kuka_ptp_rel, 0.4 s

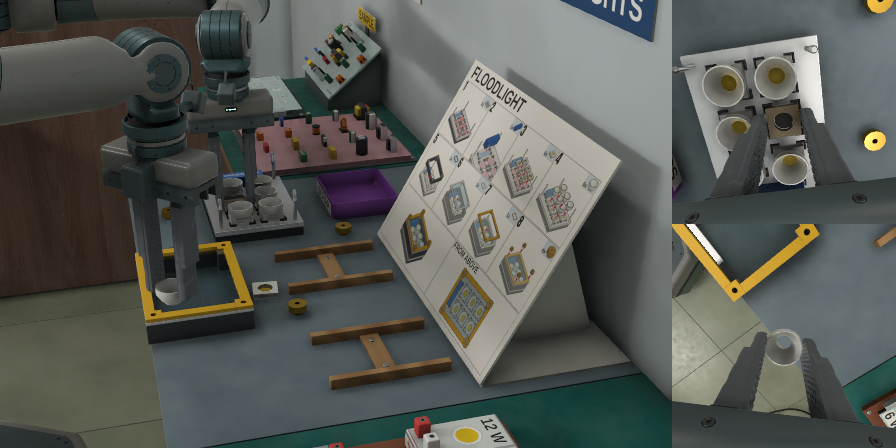R joints 104 44 -101 94 -81 88 -26, 644 -281 118, 0 0 -100, 97 -25 0, 37. L joints 88 34 -89 111 -92 91 17, 558 132 44, 0 0 -100, -87 -50 0, 37. Torso joints 648. Base. Camera 1112 -1189 657, -26 87 -42, 96 27 -2

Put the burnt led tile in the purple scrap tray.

R: GRIP(33.7)
L: PTP_REL {A1 0.02, A2 -0.09, A3 0.00, A4 -0.11, A5 0.11, A6 0.06, A7 -0.03}
L: GRIP(25.6)
